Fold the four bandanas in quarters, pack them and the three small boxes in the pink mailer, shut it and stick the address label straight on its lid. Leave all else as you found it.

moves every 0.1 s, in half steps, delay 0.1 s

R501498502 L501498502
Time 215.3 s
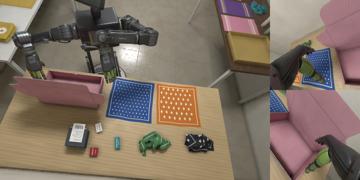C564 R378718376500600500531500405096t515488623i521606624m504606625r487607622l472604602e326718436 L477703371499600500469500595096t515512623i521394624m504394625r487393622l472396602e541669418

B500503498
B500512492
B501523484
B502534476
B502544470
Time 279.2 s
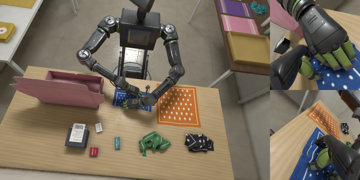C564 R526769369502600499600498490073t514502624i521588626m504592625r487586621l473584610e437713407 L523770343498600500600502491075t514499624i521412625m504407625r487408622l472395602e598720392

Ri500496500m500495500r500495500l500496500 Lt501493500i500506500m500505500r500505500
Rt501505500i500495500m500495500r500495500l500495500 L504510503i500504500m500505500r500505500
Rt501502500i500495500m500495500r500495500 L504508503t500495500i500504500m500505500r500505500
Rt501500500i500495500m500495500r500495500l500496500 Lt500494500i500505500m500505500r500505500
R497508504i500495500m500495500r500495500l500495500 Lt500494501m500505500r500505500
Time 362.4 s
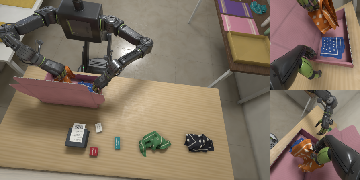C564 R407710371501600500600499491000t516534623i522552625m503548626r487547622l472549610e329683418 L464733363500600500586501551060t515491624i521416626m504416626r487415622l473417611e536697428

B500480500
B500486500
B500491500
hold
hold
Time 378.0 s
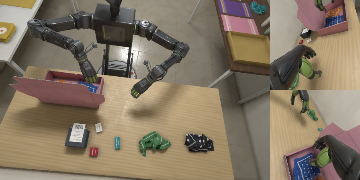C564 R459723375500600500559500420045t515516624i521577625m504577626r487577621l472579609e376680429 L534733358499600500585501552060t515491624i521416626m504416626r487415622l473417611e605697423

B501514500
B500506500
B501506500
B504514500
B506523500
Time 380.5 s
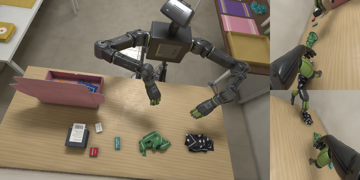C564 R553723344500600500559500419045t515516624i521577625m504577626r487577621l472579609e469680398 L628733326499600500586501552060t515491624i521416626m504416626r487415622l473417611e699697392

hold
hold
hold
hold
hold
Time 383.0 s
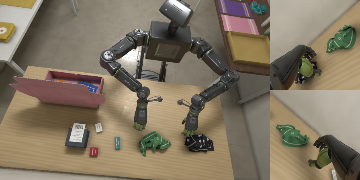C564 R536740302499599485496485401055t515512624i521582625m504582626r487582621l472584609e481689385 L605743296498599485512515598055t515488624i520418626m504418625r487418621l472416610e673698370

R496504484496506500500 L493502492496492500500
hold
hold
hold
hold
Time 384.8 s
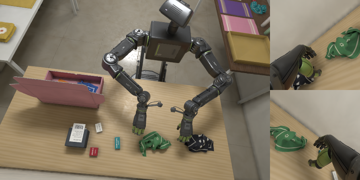C564 R536742298499599483492483402055t515512624i521582625m504582626r487582621l472584609e482689384 L598746288499599489508512599055t515488624i520418626m504418625r487418621l472416610e663699366

L471522473507500501500
L475524475507500501500e445510487
L481530478508500498500e449510490
L485536481506500499500
L490538485504500500500
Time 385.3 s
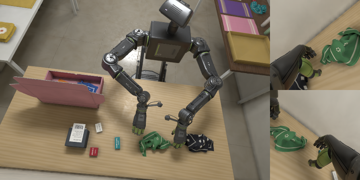C564 R536742298499598483492483402055t515512624i521582625m504582626r487582621l472584609e482689384 L590756281500600498508502600055t515488624i520418626m504418625r487418621l472416610e646703361

L495530491504500500500
L498518497
hold
hold
hold
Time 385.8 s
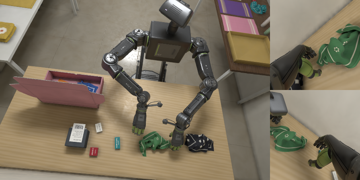C564 R536742298499599483492483402055t515512624i521582625m504582626r487582621l472584609e482689384 L589761279500600500508500600055t515488624i520418626m504418625r487418621l472416610e642706361

hold
L501506502
L498516501
L496528500
L495532498
R501498502 L497526499
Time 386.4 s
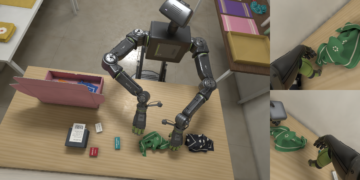C564 R536742298499599483492483402055t515512624i521582625m504582626r487582621l472584609e482689384 L588766279500600500508500600055t515488624i520418626m504418625r487418621l472416610e640709361

L498518501
hold
L501500502
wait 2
Lt500495500i501505500m500505500r500505500l500504500
hold
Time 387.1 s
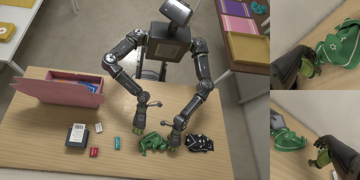C564 R536742298499599483492483402055t515512624i521582625m504582626r487582621l472584609e482689384 L588769278500600500508500600054t515488624i521418626m504418625r487418621l472416610e639710361

Lt500495500i500505500m500505500r500505500
Lt500496500i500505500m500505500r500505500l500503500
Lt500496500i500505500m500505500r500505500l500503500
Lt500496500i500505500m500505500r500504500l500503500
Lt500496500i500506500m500505500r500504500l500503500
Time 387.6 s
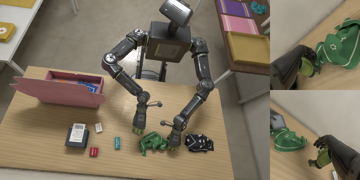C564 R536742298499599483492483402055t515512624i521582625m504582626r487582621l472584609e482689384 L588769278500600500508500600039t515481624i521427626m504427625r487427621l472422610e639710361

Lt500496500i500506500m500505500r500504500l500503500
Lt500496500i500506500m500505500r500504500l500504500
Lt500496500i500506500m500505500r500504500l500504500
Lt500496500i500506500m500505500r500504500l500504500
Lt500496500i500506500m500505500r500504500l500505500
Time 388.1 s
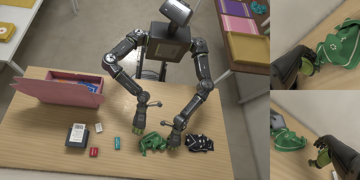C564 R536742298499599483492483402055t515512624i521582625m504582626r487582621l472584609e482689384 L588769278500600500508500600025t515475624i521436626m504434625r487433621l472427610e639710361

Lt500496500i500506500m500505500r500504500l500505500
Lt500495500i500506500m500505500r500504500l500506500
Lt500495500i500506500m500505500r500504500l500506500
Lt500495500i500507500m500506500r500504500l501506500
Lt499495500i500507499m500506500r500504500l501506500
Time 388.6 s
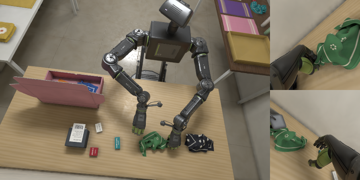C564 R536742298499599483492483402055t515512624i521582625m504582626r487582621l472584609e482689384 L588769278500600500508500600010t516468625i521445626m504442626r487439621l472436610e639710361

Lt499495500i500507498m500506500r500504500l500506500
Lt500495500m500506500r500504500l500506500
Lt500494499i500503499m500506499r500504500l500506500
Lt500493499m500505499r500504500l500506499
Lt500493499r500505500l500506499
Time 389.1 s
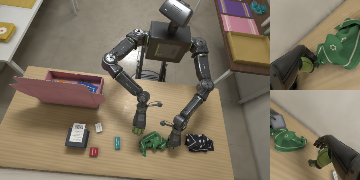C564 R536742298499599483492483402055t515512624i521582625m504582626r487582621l472584609e482689384 L588769278500600500508500600000t515464625i522450625m504451626r487445621l472445610e639710361

Lt501491497r500507500l500505500
Lt502478492i498511496m501507497
Lt504467484i497518492m501510494
Lt505465483i497519491m501511494
Lt505466483
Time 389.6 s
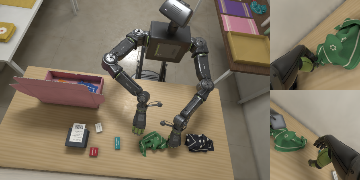C564 R536742298499599483492483402055t515512624i521582625m504582626r487582621l472584609e482689384 L588769278500600500508500600000t514461624i522450626m504451626r487453621l472451610e639710361

hold
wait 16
R492496511498494501500 L503480505
R485494522498486501500 L505462509
R475490532497480499500 L507442512
R473488538497476499500 L507430517501498502500e521460500
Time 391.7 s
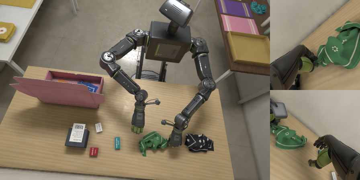C564 R532741302500598481502481402055t515512624i521582625m504582626r487582621l472584609e476689389 L589762279500600500508500600000t514461624i522450625m504451626r487453621l472451610e642707361

R473488538496474500500 L508424518
R478490535496474500500 L508428518500500500500
R483490532497476499500 L509428520494504501500
R489490529497478499500 L507428526489506501500
R490490528496478497500 L509430529488506502500
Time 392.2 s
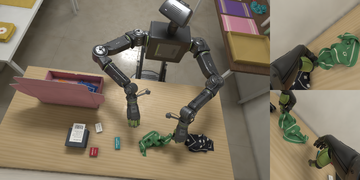C564 R527738311506597478524477406055t515512624i521582625m504582626r487582621l472584609e465691400 L590742285499600495509505599000t514461624i522450625m504451626r487453621l472451610e651696362

R492490527495478496500 L506432531486508503500e542468513
R492490527494478497500 L507432533486508503500
R493488524495476498500e482498529 L507432537488508502500
R493488524496476497500e483496528 L507432537488508502500
R495490524496478497500 L507432537486508503500
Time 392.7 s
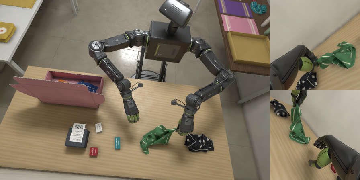C564 R524736317514596475543472415055t515512624i521582625m504582626r487582621l472584609e458691409 L591723293496598482516518597000t514461624i522450625m504451626r487453621l472451610e662688367

R497492523495478498500 L508434539486506503500
R497490523495478498500 L506434540486506503500
R499490523496478497500 L505432538485508502500
R502490524495476496500 L505434538485508502500e524474519
R501488522495476496500 L505434538486508503500e525474520
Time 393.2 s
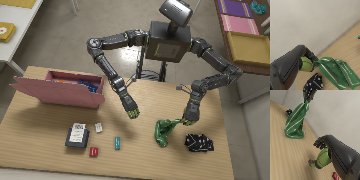C564 R524733323522594474559466427055t515512624i521582625m504582626r487582621l472584609e455694415 L592705303492594468522533592000t514461624i522450625m504451626r487453621l472451610e671682372

R501488522495478496500 L506432536487508505500e525480520
R502490524494480494500 L504434537485508506500e522482520
R504490523494478494500 L503434537485508506500
R504488523496478493500 L503434537485510506500
R505488522496478493500 L503434537484510504500
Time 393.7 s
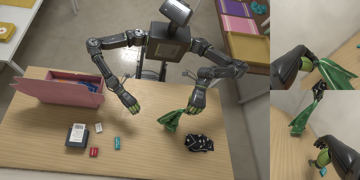C564 R524731329531592474570460441055t515512624i521582625m504582626r487582621l472584609e453698418 L593689311485589457526546585000t514461624i522451625m504451626r487453621l472451610e676678376

R505488522496478493500 L503434537482508505500
R507488521494478494500 L500434537483508507500
R507488521494478494500 L500434537485508506500e514484517
R509490520496480493500 L500438537485508506500e512482518
R507492517497484495500 L499450530489508504500
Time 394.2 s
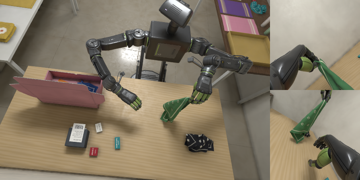C564 R526728335543588478578452460055t515512624i521582625m504582626r487582621l472584609e452702420 L592669322476579444530561573000t514461624i522451625m504451626r487453621l472451610e681673382

R507492512498488497500 L500464521492506502500
L501482511
L503494505498500501500
hold
hold
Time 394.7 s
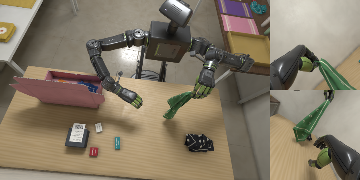C564 R527727336545587479579450465055t515512624i521582625m504582626r487582621l472584609e453703419 L592664324474577441531564570000t514461624i522451625m504451626r487453621l472451610e682672383

hold
hold
hold
hold
hold
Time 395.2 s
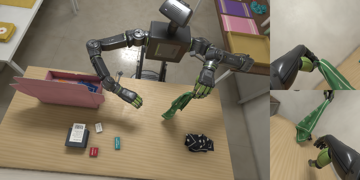C564 R527727336545587479579450464055t515512624i521582625m504582626r487582621l472584609e453703419 L592664324474577441531564570000t514461624i522451625m504451626r487453621l472451610e682672383

hold
hold
hold
hold
hold
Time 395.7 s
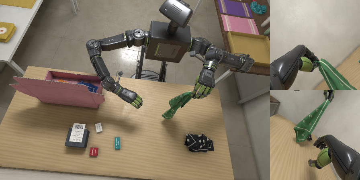C564 R527727336545587479579450464055t515512624i521582625m504582626r487582621l472584609e453703419 L592664324474577441531564570000t514461624i522451625m504451626r487453621l472451610e682672383

hold
hold
hold
hold
hold
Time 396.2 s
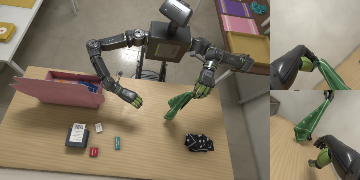C564 R527727336545587479579450464055t515512624i521582625m504582626r487582621l472584609e453703419 L592664324474577441531564570000t514461624i522451625m504451626r487453621l472451610e682672383

hold
hold
hold
hold
hold
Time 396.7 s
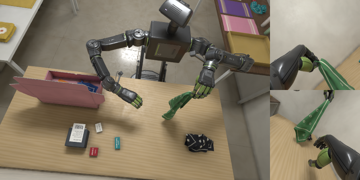C564 R527727336545587479579450464055t515512624i521582625m504582626r487582621l472584609e453703419 L592664324474577441531564570000t514461624i522451625m504451626r487453621l472451610e682672383

hold
hold
hold
hold
hold
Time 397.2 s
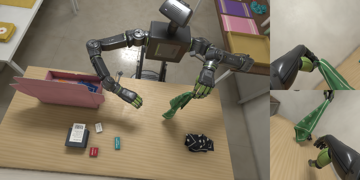C564 R527727336545587479579450464055t515512624i521582625m504582626r487582621l472584609e453703419 L592664324474577441531564570000t514461624i522451625m504451626r487453621l472451610e682672383

hold
hold
hold
hold
hold
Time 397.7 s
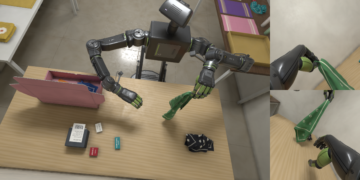C564 R527727336545587479579450464055t515512624i521582625m504582626r487582621l472584609e453703419 L592664324474577441531564570000t514461624i522451625m504451626r487453621l472451610e682672383

hold
hold
hold
hold
hold
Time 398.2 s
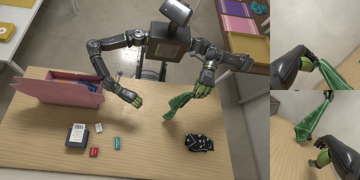C564 R527727336545587479579450464055t515512624i521582625m504582626r487582621l472584609e453703419 L592664324474577441531564570000t514461624i522451625m504451626r487453621l472451610e682672383

R504498503503506496500t500504500i500496500m500496500r500496500l500496500 L504498503500506500500
R504498503505512493500t500506500i500495500m500495500r500495500l500495500 L504498503500514500500
R504496500508516489500i500495500m500495500r500495500l500495500 L505496502501520502500
R506496499511520487500t500504500i500496500m500495500r500496500l500496500 L508496502501522502500
R507496501512522484500i500498500m500499500 L508496502500524500500
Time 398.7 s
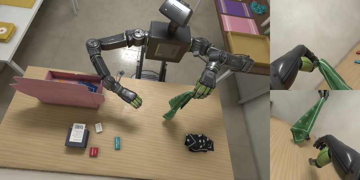C564 R528727336550584479570447452044t515517624i521576625m504576626r487576621l472578609e452703422 L592664324466577446540564566000t514461624i522451625m504451626r487453621l472451610e685675384

R507496501512522484500t500510499i500495499m500497499 L508496502500526500500
R509498500512522484500t500503500i500498500 L507498501500528500500
R509496500512524484500t500508499i500495500m500496500 L507496501498526501500
R510496501511524487500t500496501i500502501m500500501 L507496501499526503500
R512496500511522487500e498482508 L506496503501526502500e503514498
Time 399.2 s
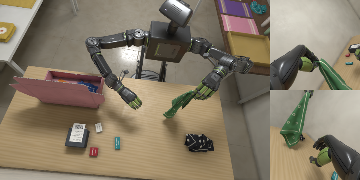C564 R530726336557579477549445432033t515524624i521572625m504572625r487575621l472577609e450703426 L593664324453576455555564553000t513461624i522451625m504451626r487453621l472451610e689681385

R511496499512522484500m500502500 L506496503500526500500
R511496499512522484500 L505496502500526500500
R512500500513522486500 L505496502500526500500
R513498499513522486500 L505498502500524500500
R512496500511518487500 L505498502500522500500
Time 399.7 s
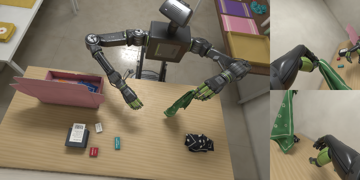C564 R533726335563574474526449418040t515519625i521574626m504574625r487575621l472577609e451695426 L594663325444577468566564539000t513461624i522451625m504451626r487453621l472451610e688686383

R514496504511512487500e503474494 L505498502499520498500
R510500501512510489500e500516496 L504496500499520498500
R508500498517510489500 L503496501501524497500
R510500497520510487500 L503496501501528497500e475502480
R516498496519508485500 L503496501501530497500
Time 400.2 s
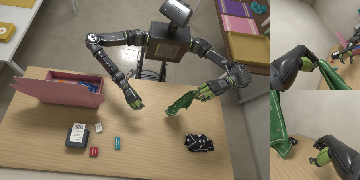C564 R536726334569569478512459410040t515519625i521574626m504574625r487575621l472577609e451694424 L595663325440578481574563523000t513461624i522451625m504451626r487453621l472451610e683688378

R516500496519506485500 L505496502501530497500
R517498497519506485500 L505496502501530497500
R519498497519506485500 L504494503500530496500
R520500498519506485500 L504496503500530496500
R520498498519506485500 L504496503501530497500
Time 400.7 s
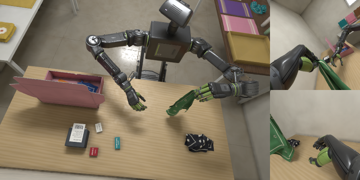C564 R542726333577562486502476403040t515519625i521574626m504574625r487575621l472577609e453695420 L596662325439579499579561500000t513461624i522451625m504451626r487453621l472451610e672687371

R521498497519506485500 L503496501500530496500
R524500498519506485500 L504494500500528496500
R522500499519508485500 L504494500500528496500
R521498497520506487500 L504496503500528496500
R518498499515504490500 L502498503501522497500
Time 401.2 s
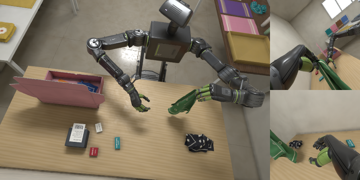C564 R548726332585553492494495400040t515519625i521574626m504574625r487575621l472577609e455695415 L597662325444581515578558478000t513460624i522451625m504451626r487453621l472451610e657680367

R512498500510504492500 L502496503501516497500
R508500502
hold
hold
hold
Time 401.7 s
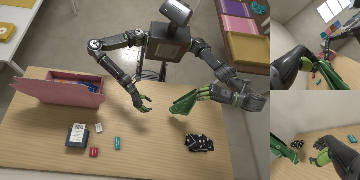C564 R549726332586550493492500400040t515519625i521574626m504574625r487575621l472577609e455695414 L597662326446582519577557473000t513460624i522451625m504451626r487453621l472451610e652677367

hold
hold
hold
hold
hold
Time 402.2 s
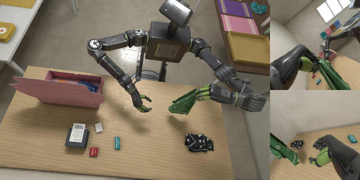C564 R549726332586550493492500400040t515519625i521574626m504574625r487575621l472577609e455695414 L597662326446582519577557473000t513460624i522451625m504451626r487453621l472451610e652677367

hold
hold
hold
hold
hold
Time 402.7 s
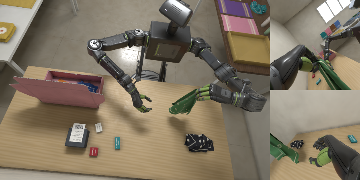C564 R549726332586550493492500400040t515519625i521574626m504574625r487575621l472577609e455695414 L597662326446582519577557473000t513460624i522451625m504451626r487453621l472451610e652677367

hold
hold
hold
hold
hold
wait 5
